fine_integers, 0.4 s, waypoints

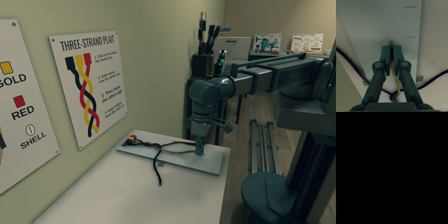R 425 487 834, 0 0 -100, 7 100 0, 5. Base. Camera 313 1060 1271, 34 -83 -43, -93 -37 -2
42513,48676,83402,1127,31378,74,488,0,0,0

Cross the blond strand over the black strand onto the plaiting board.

42191,44168,80781,-2722,31256,-21,0,-1,4,2
